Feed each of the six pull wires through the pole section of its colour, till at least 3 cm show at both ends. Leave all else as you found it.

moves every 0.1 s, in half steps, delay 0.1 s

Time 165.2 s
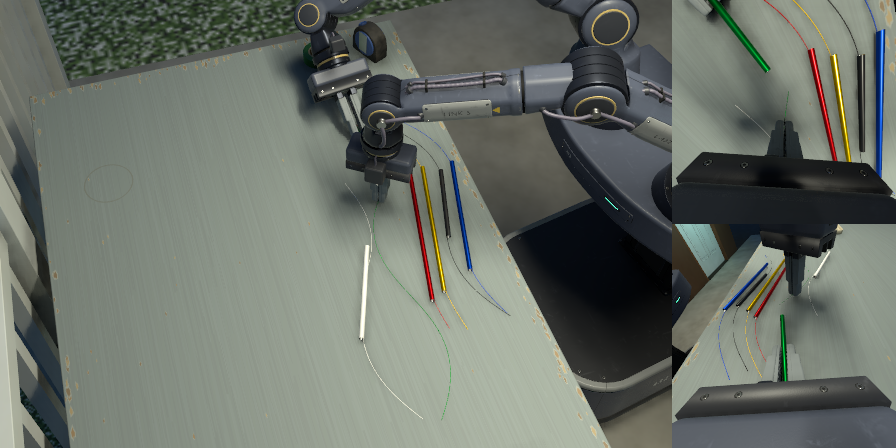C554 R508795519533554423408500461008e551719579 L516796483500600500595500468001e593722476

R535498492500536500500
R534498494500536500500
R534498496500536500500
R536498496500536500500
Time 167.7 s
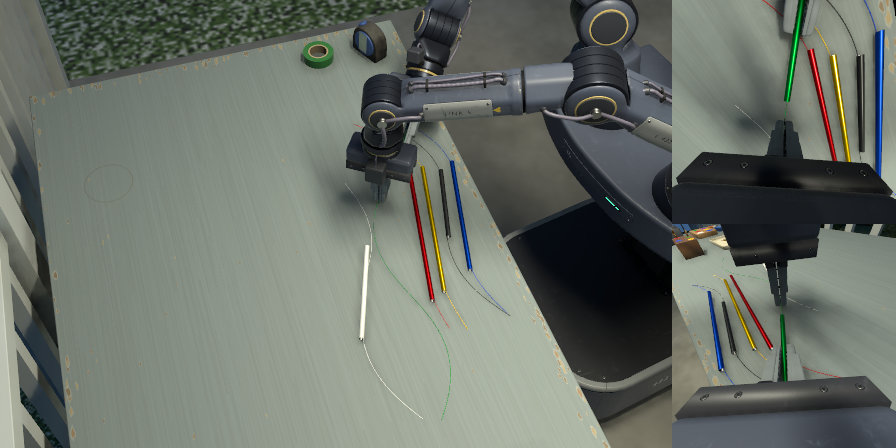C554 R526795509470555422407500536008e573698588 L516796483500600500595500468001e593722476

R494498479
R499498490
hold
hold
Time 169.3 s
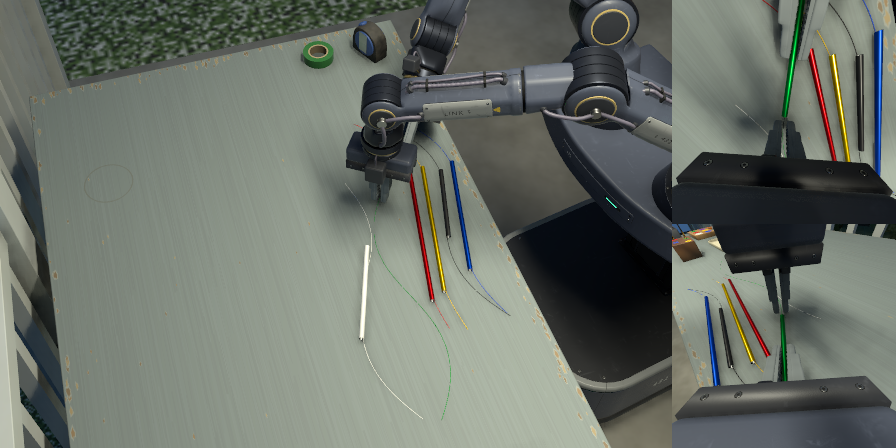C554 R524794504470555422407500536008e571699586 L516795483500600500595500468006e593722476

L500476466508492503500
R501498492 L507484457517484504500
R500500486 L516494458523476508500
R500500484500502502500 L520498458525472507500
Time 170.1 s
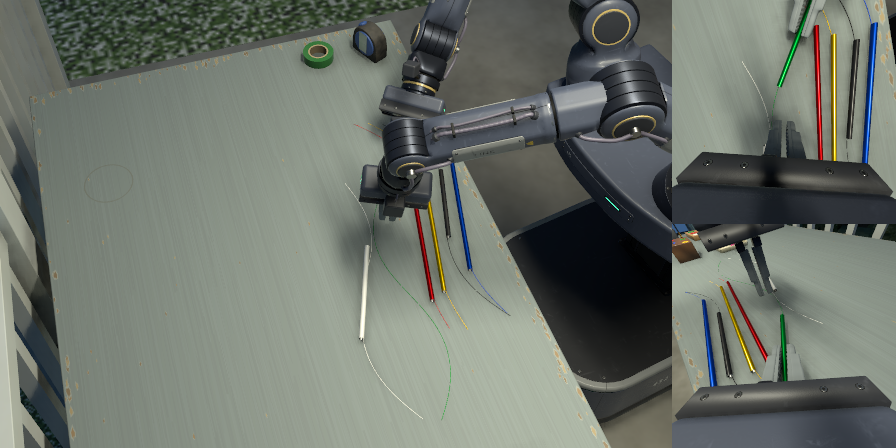C554 R523794501469554422407500537008e569700585 L519791468491597523599511494006e600713459

L517496456527472507500
L517498456527472507500
L516498458525474507500
L515498456525474507500
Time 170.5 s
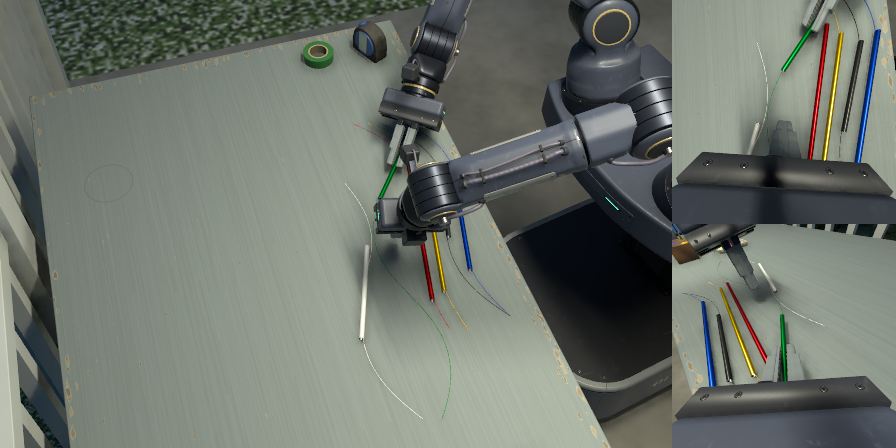C554 R523794499469555422407500537008e569700584 L521791460481591536598515514000e607710447

L515496456527472507500
L517496456527472507500
L515496456527474509500
L515496456525474507500
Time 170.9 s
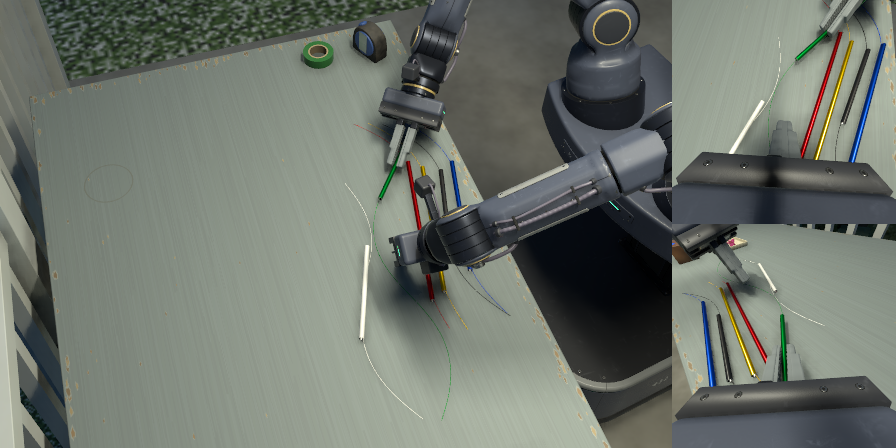C554 R523794499469554422407500537008e569700584 L525790450467581549591515538000e614709436

R502500500 L515496454527474507500
L515496454527472507500
L515496452527472507500
R502498500 L515496454525474507500
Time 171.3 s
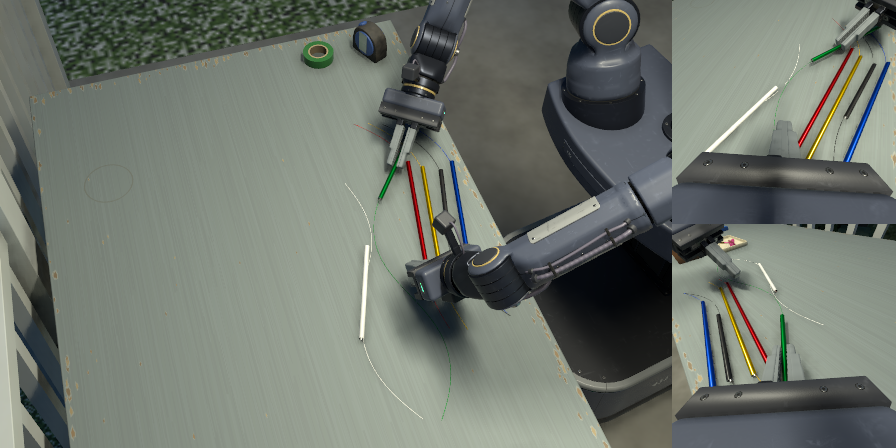C554 R523795499469555422407500537008e569700584 L527790440453569555581510557000e621710427

L517498454525474507500
L515500456523478508500
L514506460517482506500
L514518464510490503500
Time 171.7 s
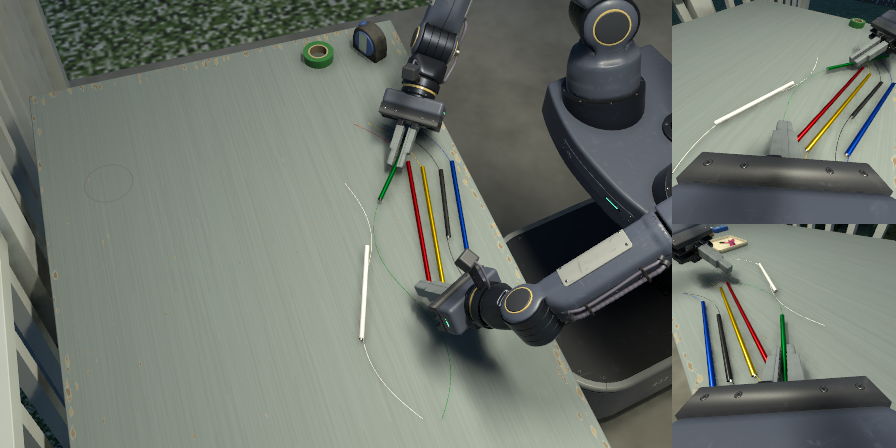C554 R523795499469555422407500537008e569700584 L530790431439556556569502572000e627713418

L513524470
L508518481
L505506493
L502498500
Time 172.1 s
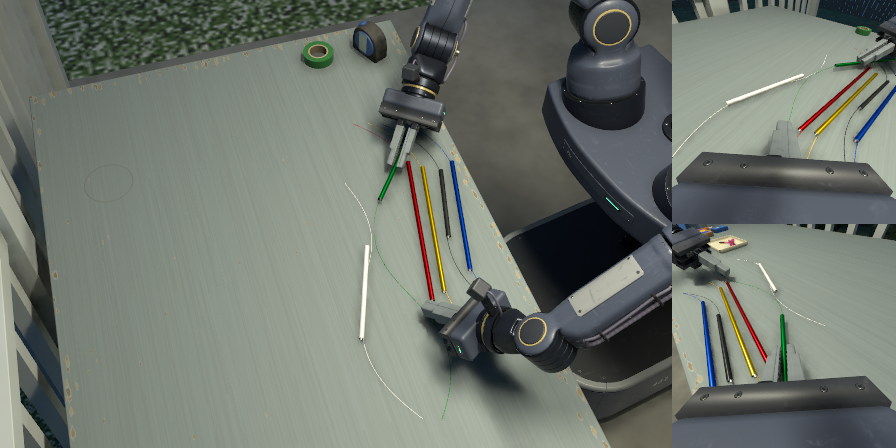C554 R523795499469555422407500537008e569700584 L532794425436553556566500575000e629716414

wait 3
L500498502
R500498502
L500498502
hold
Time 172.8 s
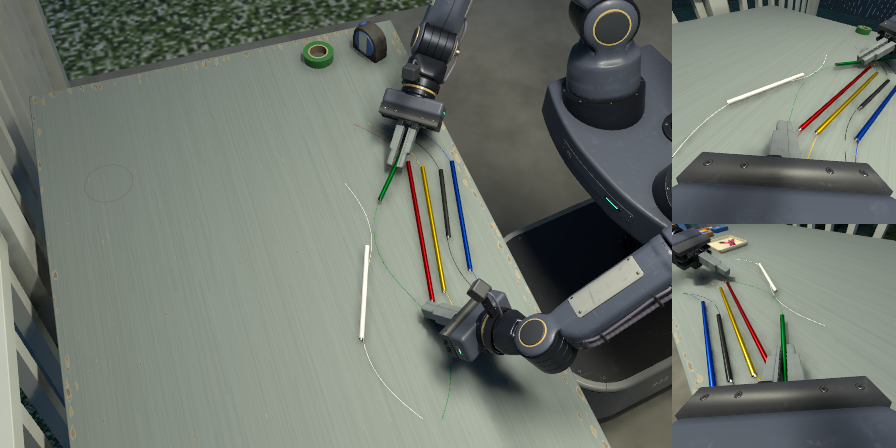C554 R523795499469555422407500537008e569700584 L532794425436553556566500575000e629716414

hold
L502506502
L504514504
L504518502
R502500496 L502514502
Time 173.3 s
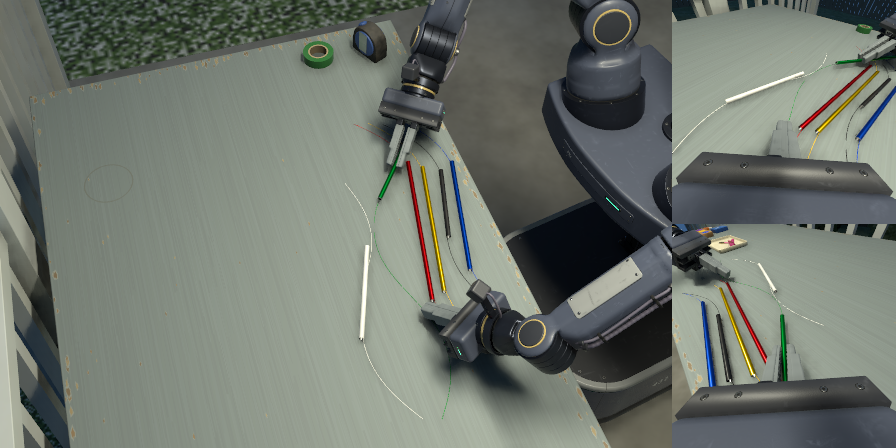C554 R523795499469555422407500537008e569700584 L532795425436553556566500575000e629717414

R495498476502496500500
R487494451504492500500
R481492434504482498500e473514459
R480492428504474498500
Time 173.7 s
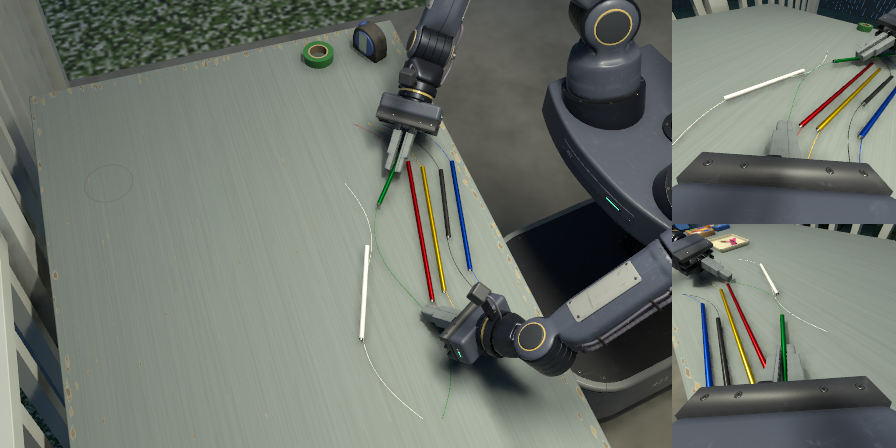C554 R521794495471556422406500534008e567701582 L532797425436552556566500575000e628718414

R479496438504468500500
R482498450502464500500
R484502462502464500500
R486500463500462500500
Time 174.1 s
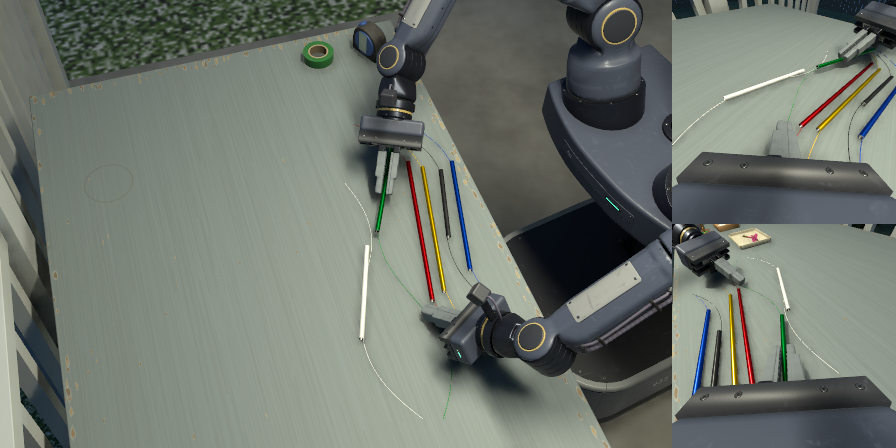C554 R517794482489558419401500514008e561704570 L532797425436552556566500575000e628718414

R486500465500462502500
R486500467500464500500
R488500465500464500500
R490498463500464500500
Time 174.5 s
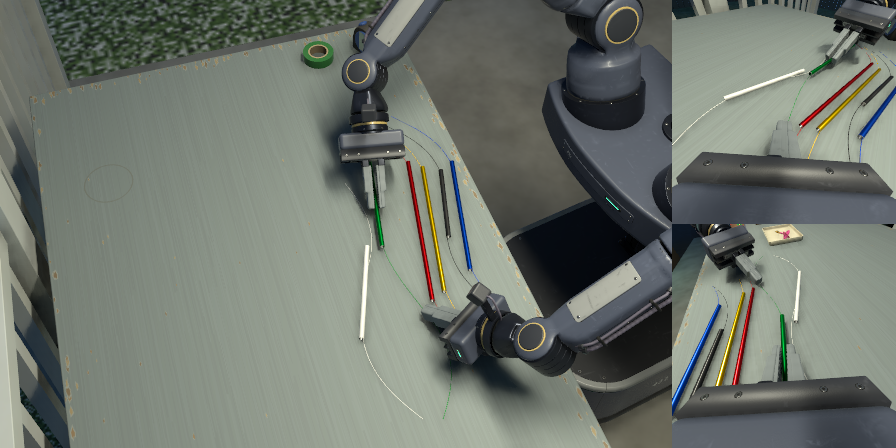C554 R514794474511558419401500487008e556711560 L532797425436552556566500575000e628718414

R495498458498462500500
R499498454498464500500
R508500443500466500500
R517498434500468502500
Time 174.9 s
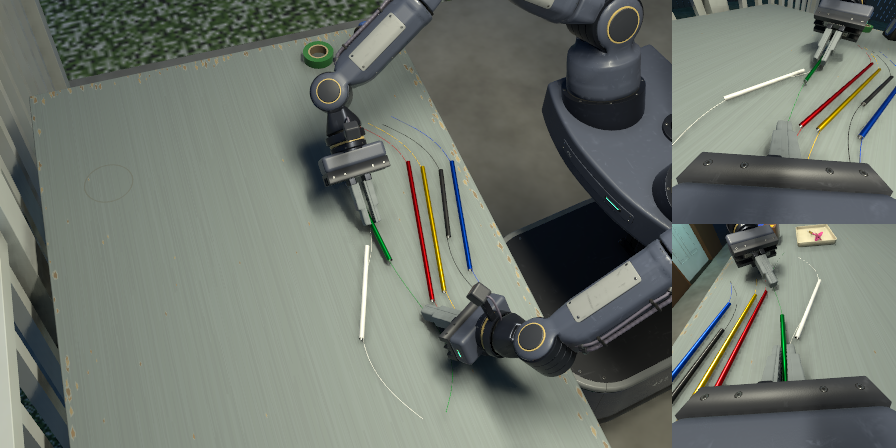C554 R512794465532558425408500461008e550722549 L532797425436552556566500575000e628718414

R531498430500476502500
R539498433498488500500
R538498446
R530498461498502500500
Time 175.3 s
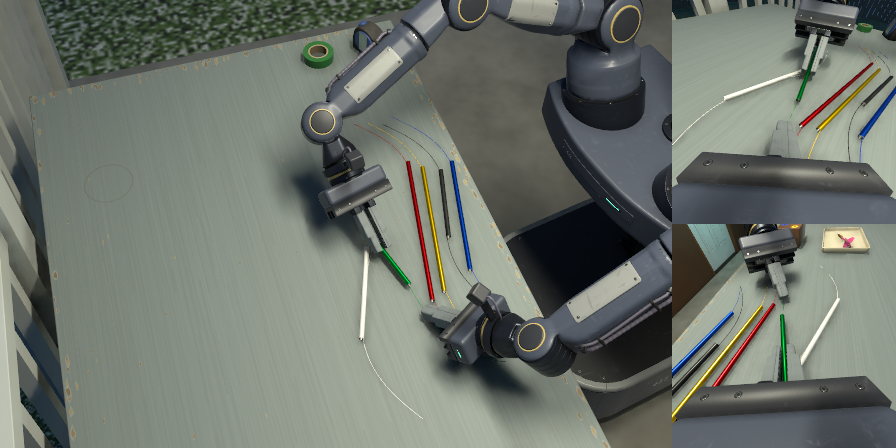C554 R517794451544558432416500446008e549730537 L532797425436552556566500575000e628718414

R522498479498514500500 L500504500
R518500496498528498500 L496504498
R517500506498534498500 L494504499
R517502508498536498500 L494504499
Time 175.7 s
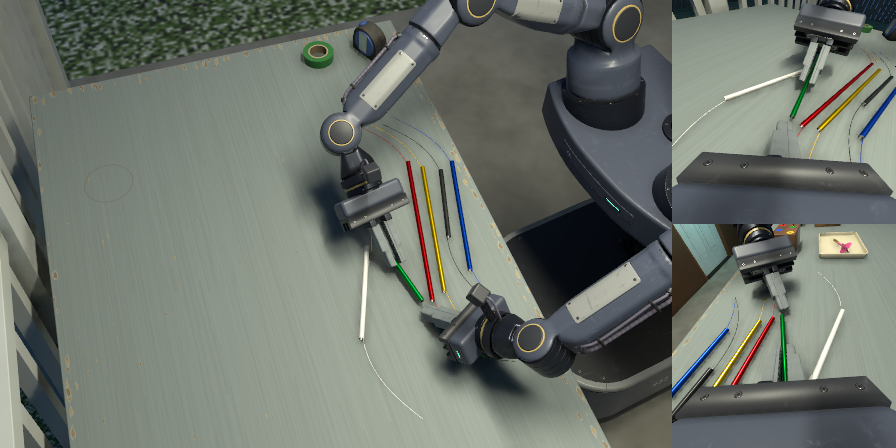C554 R522794446538557427411500454008e551725537 L532797425436552556566500575000e628718414

R515502508498536500500 L496504498
R513504511498532500500 L496504498
R509508507496520498500 L496504498
R504510504
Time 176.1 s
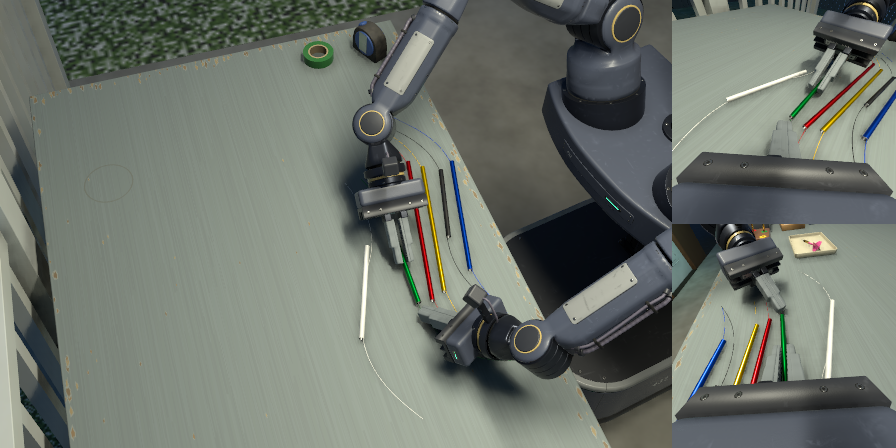C554 R525795447519556419403500477008e554716545 L531797424436552557566500575000e627719414

R500508502
hold
hold
hold
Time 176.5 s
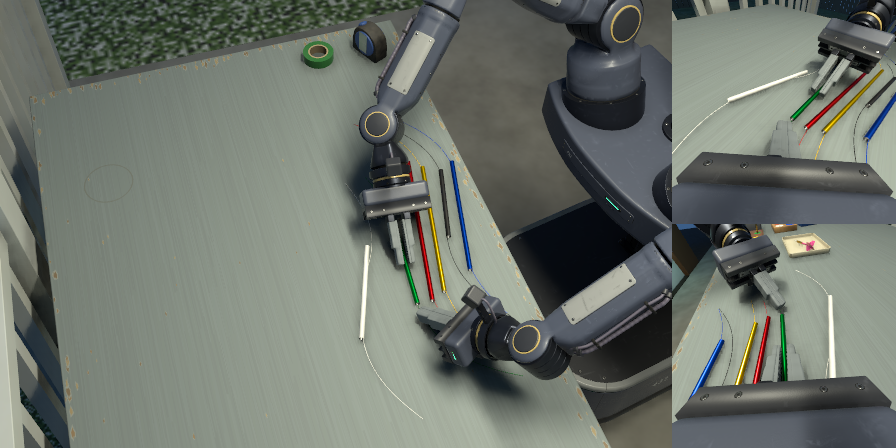C554 R526797448517555418402500480008e553717546 L530797424436552557566500575000e627719414

hold
hold
hold
R502498502
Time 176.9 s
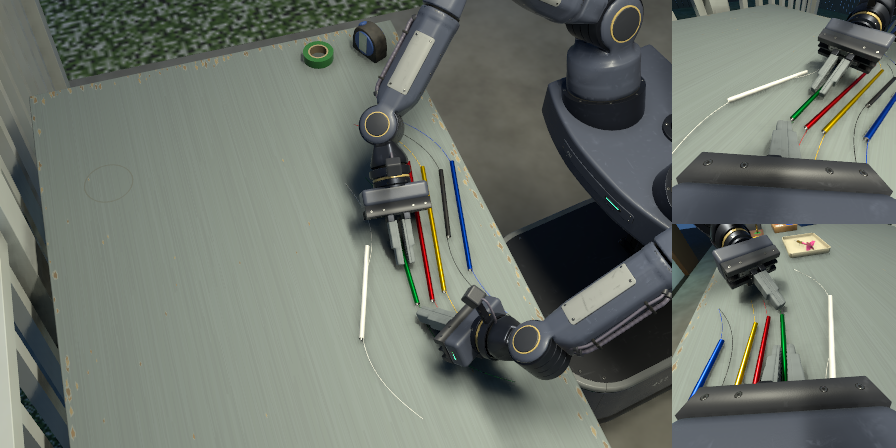C554 R526797448517555418402500480008e553717546 L530797424436552557566500575000e627719414

hold
hold
hold
hold
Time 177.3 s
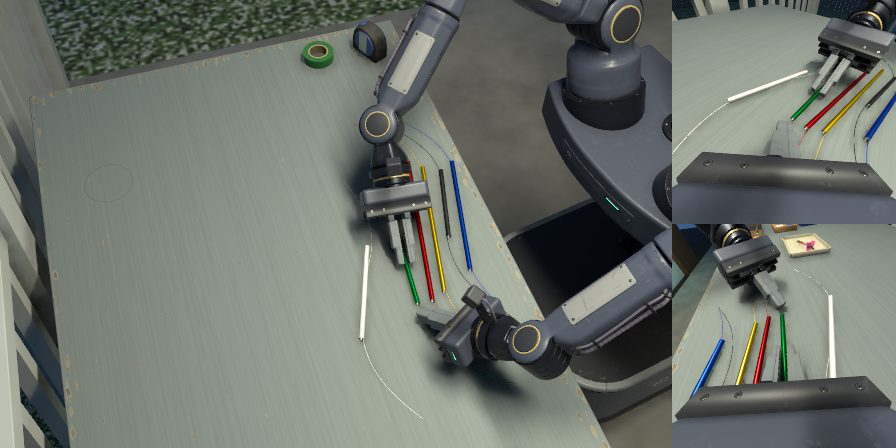C554 R526797448517555418402500480008e553717546 L530797424436552557566500575000e627719414

hold
hold
hold
hold
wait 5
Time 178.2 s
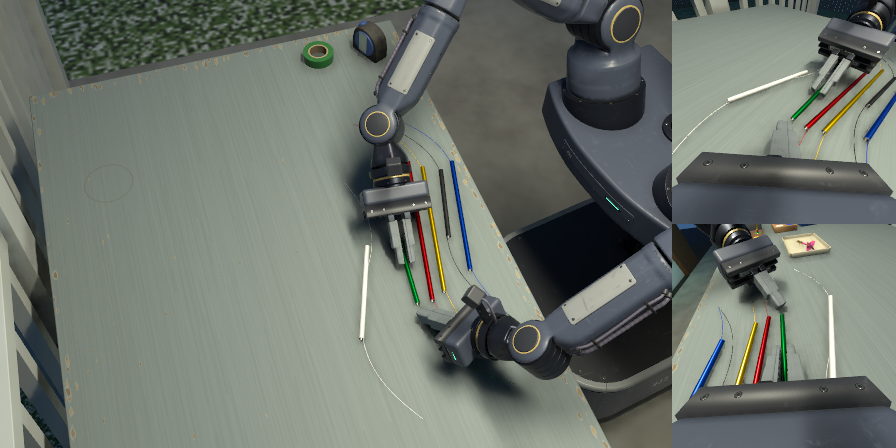C554 R526797448517555418402500480008e553717546 L530797424436552557566500575000e627719414

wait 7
R502500502498500500504
hold
R500500502500500500500
R500498500
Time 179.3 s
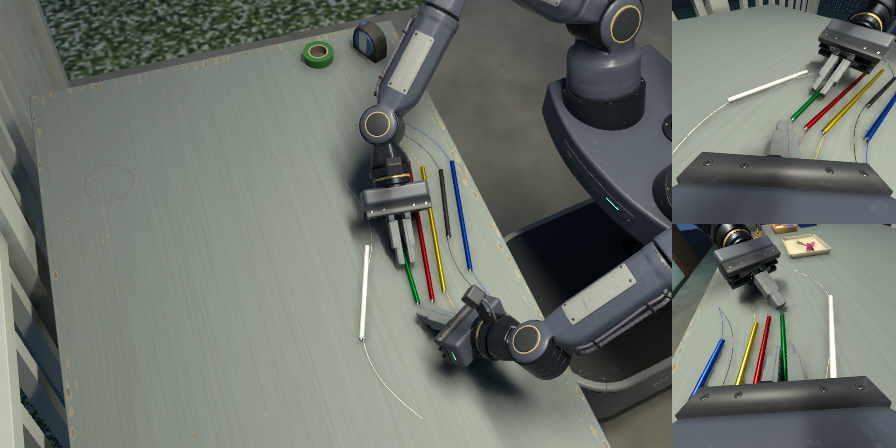C554 R526797448517554418402500480008e553717547 L530797424436552557566500575000e627719414

hold
hold
L500502500
L502496500
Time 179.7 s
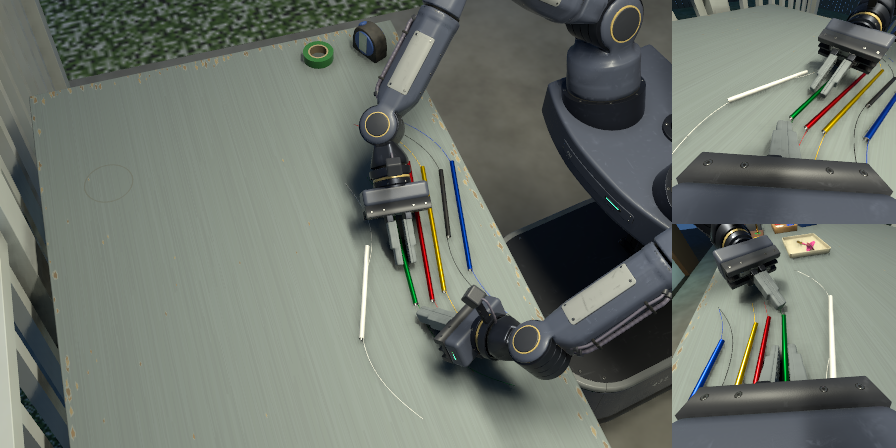C554 R526797448517554418402500480012e553717546 L530797424436552557566500575000e627719414

R502492502 L502486500
R502472502 L510476497498500498500
R498456496500502500504 L515464494496500496500
R482458482500508500500 L521458492496500496500
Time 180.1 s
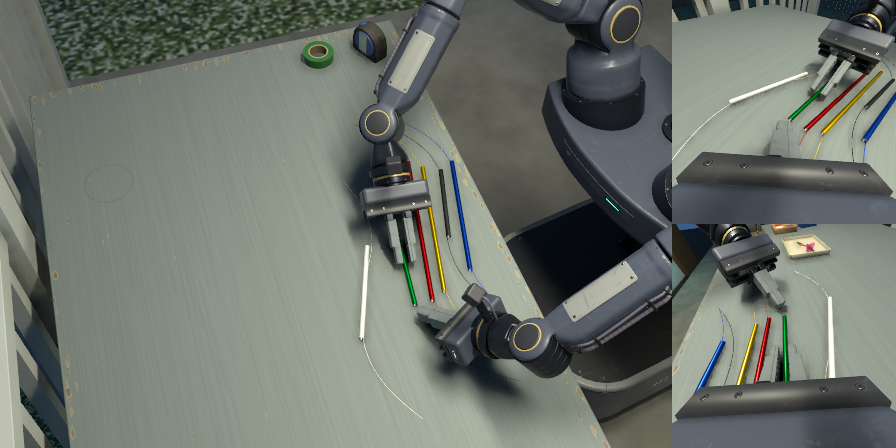C554 R526795448517554418402500480012e554715546 L531794423436553556566500575000e628717414

R464472466500514500500 L521454490496500496500
R446486448498522500500 L521458490498500496500
R437494438498528500500 L517466492498500496500
R435498439498530500500 L512478497
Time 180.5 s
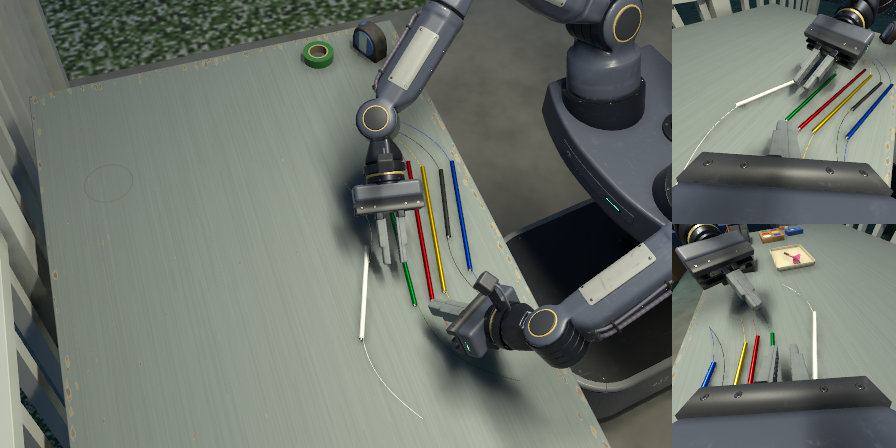C554 R519789441509554416401500489016e556715542 L535786421438556555566500575000e632711417

R446504450500524500500
R466516469500516502500 L502498502
R485524488
R496516498498502500500
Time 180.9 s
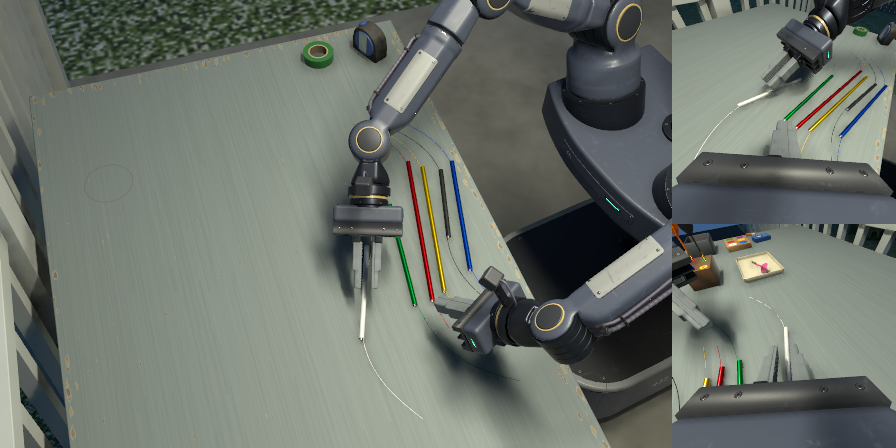C554 R509790431496554416400500505016e556720532 L536783420438557554566500575000e633709418

R500504502
hold
hold
hold
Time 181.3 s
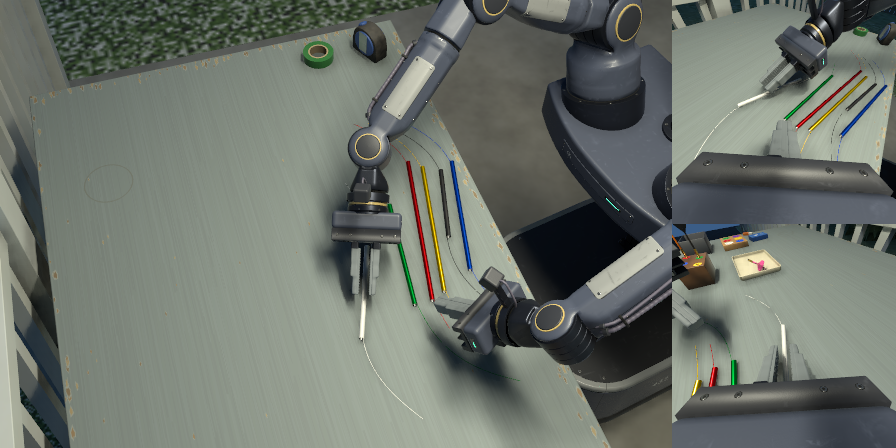C554 R508793430495554416400500506016e555722532 L536783420438557554566500575000e633709418

hold
hold
R500498504
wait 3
R500508502
R500518502
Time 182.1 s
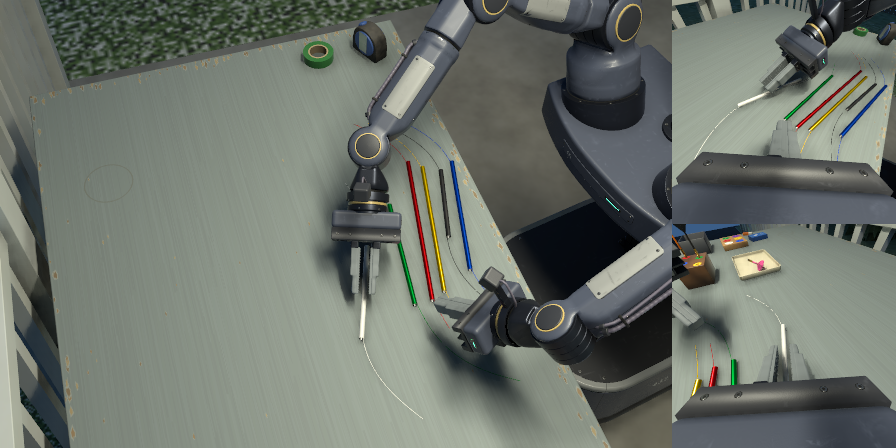C554 R508793430495554416400500506016e555722532 L536783420438557554566500575000e633709418

R500524502
R500520502
R502510502
R502502502
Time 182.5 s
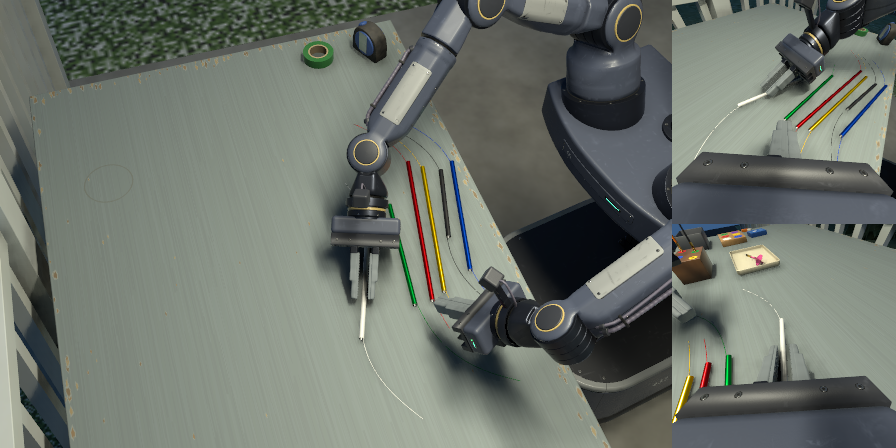C554 R507796430495554416400500506016e554725532 L536783420438557554566500575000e633709418

hold
R502500502500500500497
hold
hold
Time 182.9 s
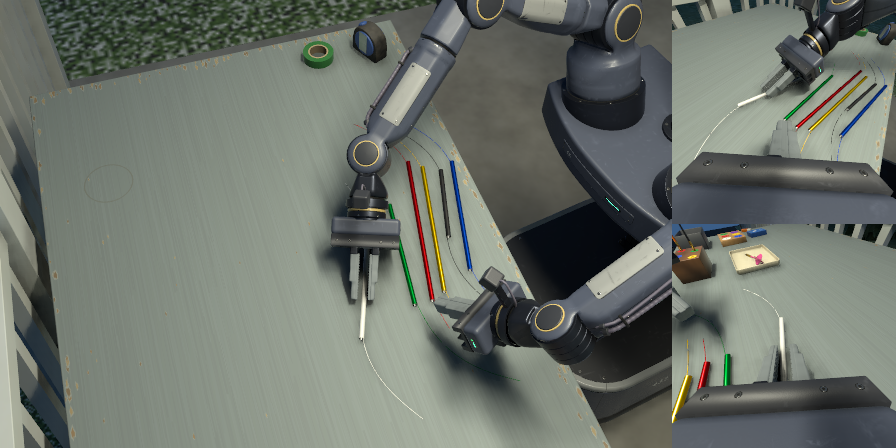C554 R507797430494553416400500507014e553725532 L536783420438557554566500575000e633709418

R502500502500500500497
hold
R502500502500500500497
hold
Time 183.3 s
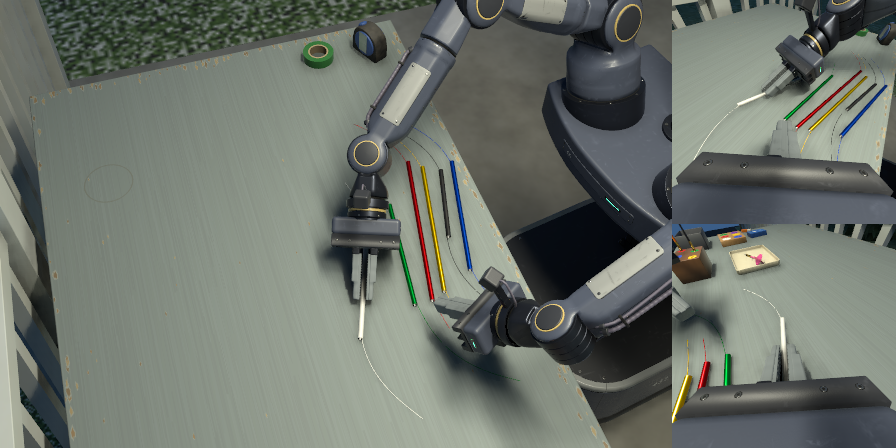C554 R507797430494553416400500507008e553725532 L536783420438557554566500575000e633709418

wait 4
R500492502
R500480502
R502464504
R503458512
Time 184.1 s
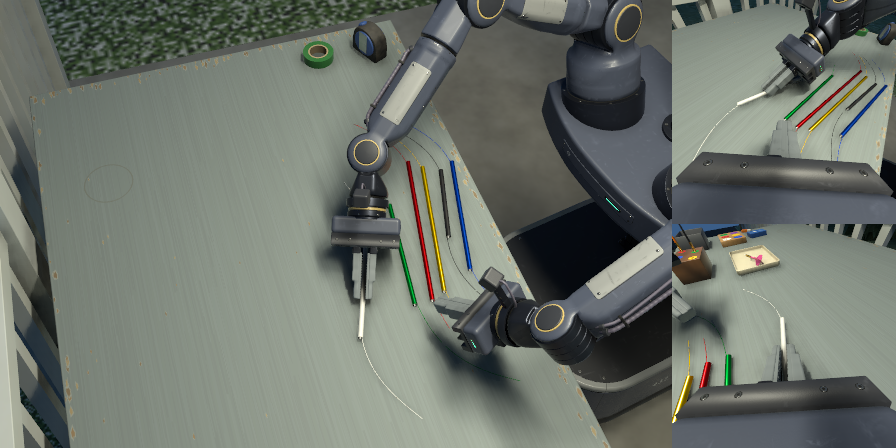C554 R507796430494553416400500507008e554724532 L536783420438557554566500575000e633709418

R502468540
R500484572500502500500
R501494599500504500500
R502498608500506500500
